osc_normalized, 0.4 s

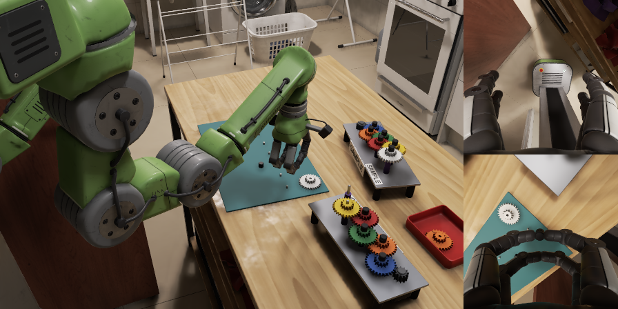R 482 -335 115, 1 0 -100, -100 7 -1, 9, tips 19 -14 131, 18 12 130, -18 6 130, -18 -6 130. L 363 138 106, 0 0 -100, 0 -100 0, 126, tips 18 74 147, 18 -74 147, -18 -74 147, -18 74 147. Base. Camera -285 -589 762, 70 37 -61, 44 -90 -4

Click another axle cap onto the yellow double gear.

[-0.218, -0.474, 0.134, 0.000, -0.005, -0.207, 1.00, 0.000, 0.000, 0.000, 0.000, 0.000, 0.000, 0.000, 0.000, 0.000, 0.000, 0.000, 0.000, 0.000, -0.002, 0.000, 0.000, 0.000, 0.000, -1.00, 0.000, 0.000, 0.000, 0.000, 0.000, 0.000, 0.000, 0.000, 0.000, 0.000, 0.000, 0.000, 0.000, 0.000, 0.000]
